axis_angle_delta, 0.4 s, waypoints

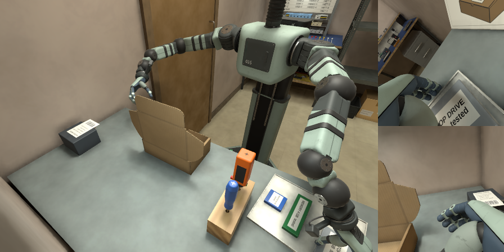R 587 -270 966, 6 86 -50, 100 -7 0, 60, tips 12 3 105, 18 75 106, 4 75 105, -11 76 102. L 521 570 822, 2 -2 -100, 13 -99 3, 81, tips 13 10 103, 18 -89 104, 3 -90 105, -10 -90 102. Base. Camera 927 461 1391, -51 -61 -61, -76 65 -2

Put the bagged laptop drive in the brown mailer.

right position: 0.2 0.2 -0.1; rotation: -0.91 0.41 0.00 0.1; index: 0.0 0.0 0.0; middle: 0.0 0.0 0.0; ring: 0.0 0.0 0.0
left position: -0.3 -0.2 0.7; rotation: 0.60 0.36 -0.71 1.5; thumb: 0.3 -0.4 0.1; index: 0.0 0.0 0.0; middle: 0.0 0.0 0.0; ring: 0.0 0.0 0.0
base: 0.0 0.0 0.0
